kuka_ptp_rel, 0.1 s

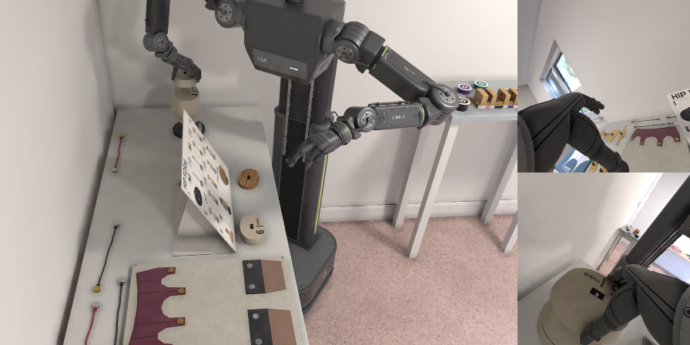R joints 16 121 -74 132 113 -61 -130, 77 -422 247, -18 -16 -97, -67 74 0, 81, tips 13 -7 104, 18 91 104, 3 88 105, -10 85 103, -23 83 88. L joints -20 66 11 133 39 -28 41, 471 260 362, 50 -35 -79, -81 14 -57, 81, tips 13 10 103, 20 -89 104, 5 -89 105, -8 -33 56, -18 -33 50. Torso joints 821. Base. Camera 1437 686 1124, -69 -39 -60, -52 86 4

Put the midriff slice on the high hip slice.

R: PTP_REL {A1 -0.33, A2 -0.66, A3 -0.02, A4 -0.18, A5 -0.58, A6 0.24, A7 0.67}
R: GRIP(68.2)
